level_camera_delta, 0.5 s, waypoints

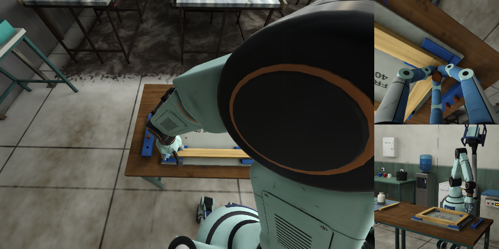R -68 610 206, 1 100 3, -100 1 2, 4, tips 0 -10 144, 9 6 144, -7 4 143. Base. Camera 669, 0 88 48, 100 0 0

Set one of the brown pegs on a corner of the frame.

R500508500500500500496t500508496i489493494m510494494 B500500500
